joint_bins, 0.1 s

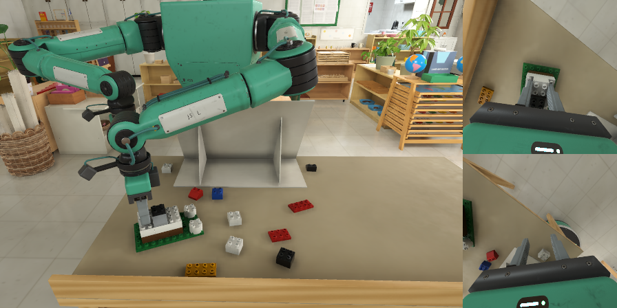R joints 80 43 -97 122 -104 82 110, 451 -150 848, 0 0 -100, -49 -87 0, 46. L joints 83 12 -103 72 87 -74 7, 654 7 805, 0 0 -100, -82 -58 0, 30. Torso joints 609. Base. Camera 1081 336 1211, -86 -23 -45, -25 97 -1

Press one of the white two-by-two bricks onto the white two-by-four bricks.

128 128 128 128 128 128 128 106 128 128 128 128 128 128 128 40 128 128 128 128
